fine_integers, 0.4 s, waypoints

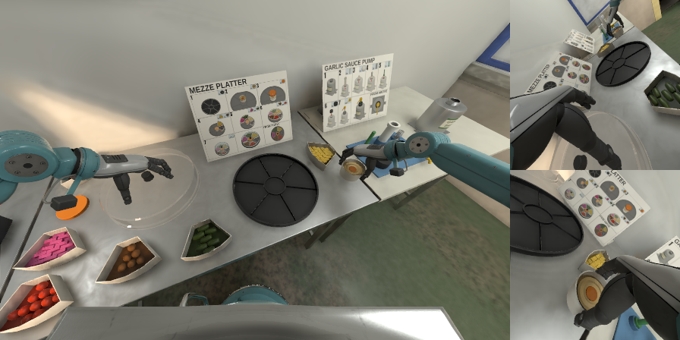R 545 -368 72, 0 0 -100, 82 57 0, 73, tips 15 4 125, 24 93 126, 6 91 125. L 402 292 171, 0 0 -100, -73 68 0, 96, tips 15 12 123, 23 -106 124, 6 -106 125. Base. Head 0 52. Camera 147 0 567, 62 0 -78, 0 -100 0
54496,-36781,7167,14549,27785,-27,7329,1525,391,12479,2355,9304,12591,591,9135,12503,40246,29156,17133,-12542,28782,-36,9600,1511,1204,12307,2327,-10558,12428,604,-10617,12530,0,0,0,-2,9008

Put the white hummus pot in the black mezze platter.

54493,-36764,9933,14673,27805,-71,5932,1551,1735,12547,2294,8645,12661,595,8411,12432,40174,29161,17128,-12541,28781,-36,9600,1512,1197,12310,2334,-10562,12426,610,-10619,12530,15,-26,0,12,9015
